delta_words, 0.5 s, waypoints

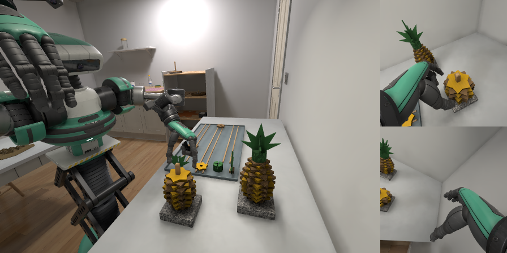R -224 39 274, 0 100 0, 83 0 -56, 96, tips 15 -12 123, 21 106 124, 4 106 125, -13 107 122, -28 104 102. L -49 305 495, -15 92 -38, -92 1 39, 51, tips 15 -2 124, 15 -92 125, 6 -44 74, -10 -40 66, -21 -39 59. Base. Camera 468, -2 35 94, 100 7 0

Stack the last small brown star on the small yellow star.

R away 1 tipaway 0t500500500 L right 15 down 43 away 188 cw 20 tipleft 1 open 1t500501500i500500500m500500501r500500500l500500500 B500500500
